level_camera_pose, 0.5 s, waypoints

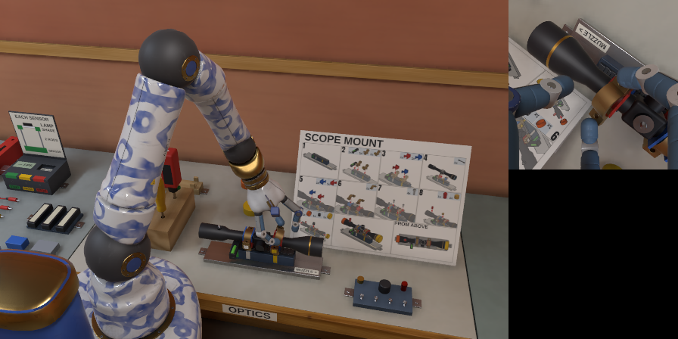R 48 796 885, 39 92 -6, -90 39 21, 50, tips 0 -28 145, 33 13 146, -32 14 146. Base. Camera 915, -2 57 82, 100 3 0
R512699471539592494410539521050t500500500i500500500m500500500 B500500500

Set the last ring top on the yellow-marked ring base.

R512700471539592493411539522035t500499500i488498498m511499498
